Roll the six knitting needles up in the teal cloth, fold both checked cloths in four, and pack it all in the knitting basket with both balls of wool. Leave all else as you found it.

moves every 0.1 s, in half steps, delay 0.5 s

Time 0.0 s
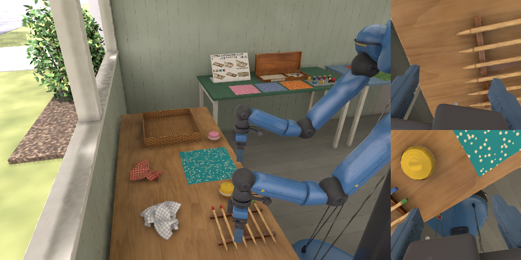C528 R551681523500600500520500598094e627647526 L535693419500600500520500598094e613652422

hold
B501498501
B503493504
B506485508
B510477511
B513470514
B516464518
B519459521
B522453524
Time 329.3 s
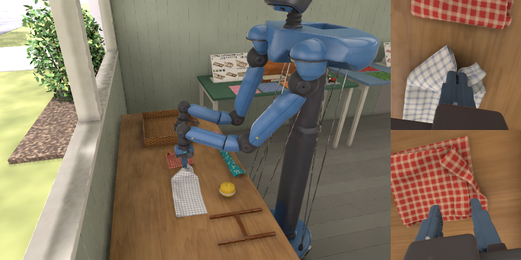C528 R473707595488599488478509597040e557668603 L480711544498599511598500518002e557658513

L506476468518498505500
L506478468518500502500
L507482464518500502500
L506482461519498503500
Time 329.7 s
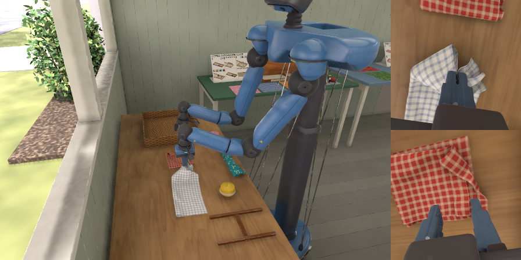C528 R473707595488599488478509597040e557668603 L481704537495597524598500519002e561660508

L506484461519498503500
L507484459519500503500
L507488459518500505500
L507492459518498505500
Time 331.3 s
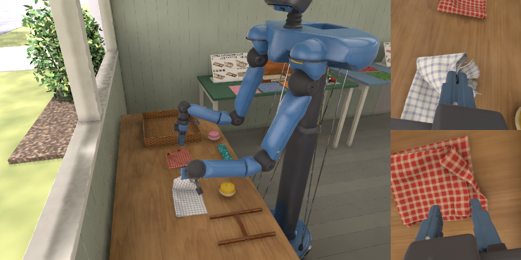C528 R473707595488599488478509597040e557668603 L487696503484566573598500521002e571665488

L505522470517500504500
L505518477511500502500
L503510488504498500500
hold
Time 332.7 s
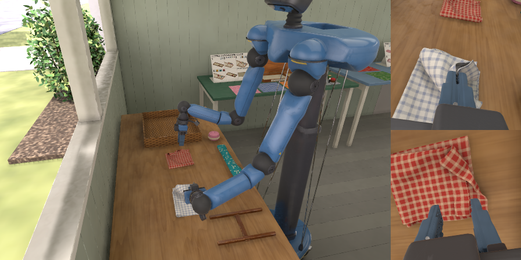C528 R473707595488599488478509597040e557668603 L490704489481544588598500521002e568662477

L497502493504484493500
L498504492505480492500
L497504491505478492500
L497504491507476490500
L497504491507474490500
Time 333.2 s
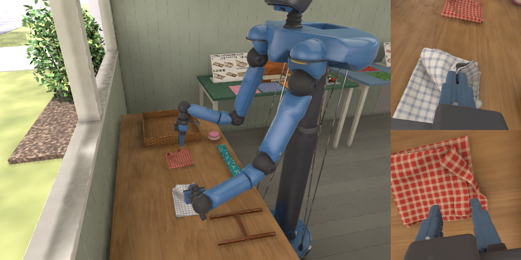C528 R473707595488599488478509597040e557668603 L489704488479544588597499523002e568662477

L495504490507472490500
L495504490507474490500
L497504491507476490500
L497504491505478492500
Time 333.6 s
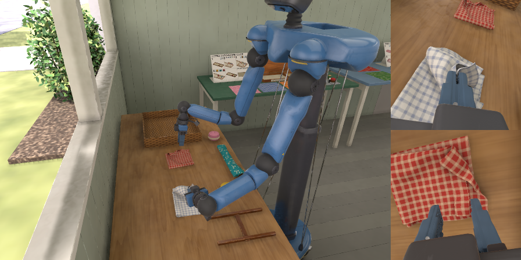C528 R473707595488599488478509597040e557668603 L489705487469542585592491538002e572664479

L497504491504480493500
L498504492504484493500
L499502494503488495500
hold
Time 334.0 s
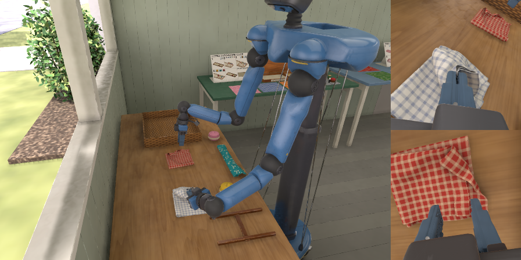C528 R473707595488599488478509597040e557668603 L488706484455541580582482555002e578666481

L500500500
hold
hold
L500500500500500500534
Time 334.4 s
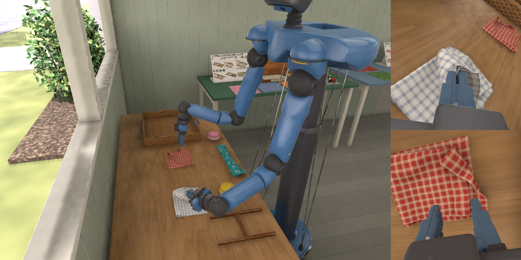C528 R473707595488599488478509597040e557668603 L487707482447541574572475565002e582668484

hold
hold
hold
hold
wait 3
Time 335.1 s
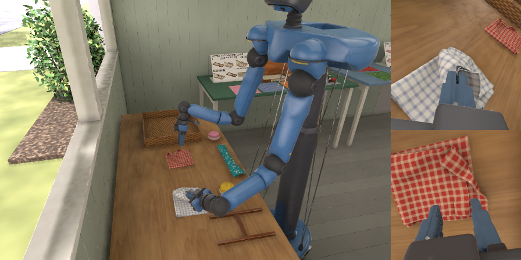C528 R473707595488599488478509597040e557668603 L487707482446541574571475566002e583668484

hold
hold
hold
L504492493492502497500
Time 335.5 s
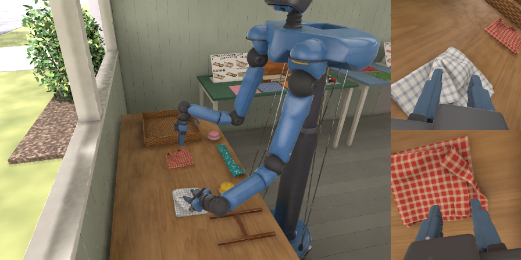C528 R473707595488599488478509597040e557668603 L487707482446541574571475566036e583668484

L508484484483506496500
L511476476478508498500
L511474472474510495500
L511478476476508496500
L507482481482506498500
L504490491491504499500
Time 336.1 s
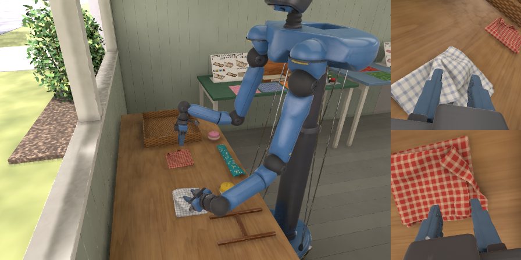C528 R473707595488599488478509597040e557668603 L487707482447543573571476566036e583668484

hold
hold
hold
hold
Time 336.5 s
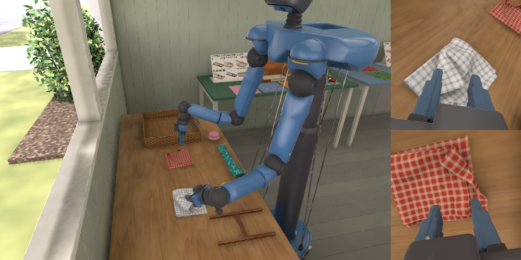C528 R473707595488599488478509597040e557668603 L490702476453557567575486565036e582668484

R500500496 L500500504498496496500
R501500491503500499500 L498502511495492492500
R500500488 L497502515493488488500
R503502485504500498500 L496502517493486486500
R502502482 L497502519491484485500
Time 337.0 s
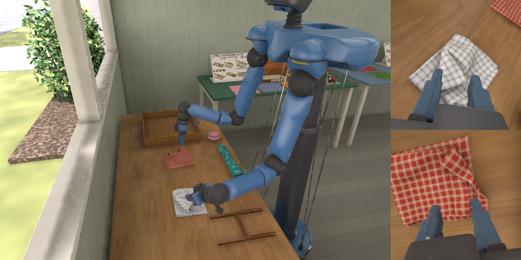C528 R473707595488599488478509597040e557668603 L490701475454560566576488564036e582668483

R501502479502498497500 L496502521489480484503
R502502478504498498500 L495504523490478482500
R502502475504500498500 L495504526489478481500
R502502475504500498500 L495502526489478481500
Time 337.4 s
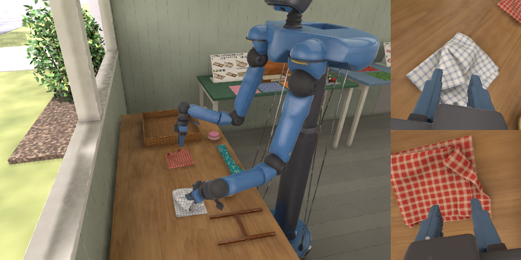C528 R473707593489599490478508597040e557668603 L489701477454566560570485570036e583668485

R502502475504498498503 L495502526489478481500
R502504475504498498500 L497504527487478480500
R500504474504500498500 L497504527488478478500
R502504475504500498500 L497502527490478479500
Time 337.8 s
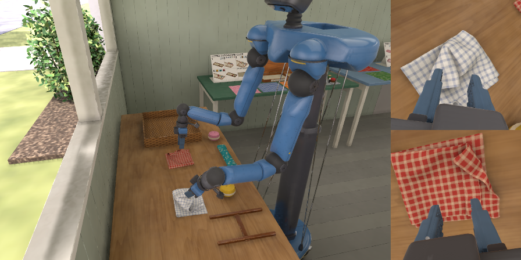C528 R474708588491599493478505597040e556668601 L488702482456576547556482581036e585669489

R502504478504500498500 L495502526490480482500
R501504477504500498500 L497504527489480484500
R500506478 L497508527490480482503
R501508477502498497500 L496514528489480481500
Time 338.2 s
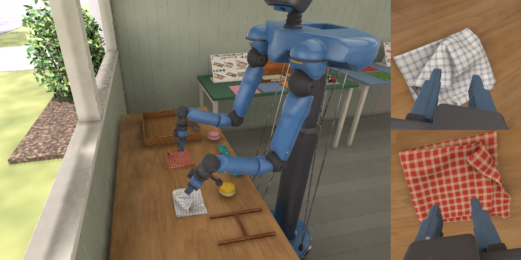C528 R474709582493600496477503597043e555668599 L487703488462587532538483591039e585669492

R500510474504498498500 L495518530489480481500
R500512474504500498500 L496522533490478479500
R499512476504500498500 L494524532489478481500
R499512476504498498500 L495526530489480481500
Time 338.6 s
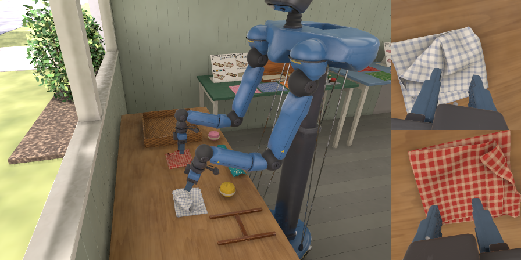C528 R474710577495600499477500597043e553667597 L487704494470593519521487597039e581669495

R501512477504498498500 L495526530489480481500
R501512479 L494522527491482485500
R499510483501500498500 L496520524493484486503
R500506486501500498500 L498516518495488490500
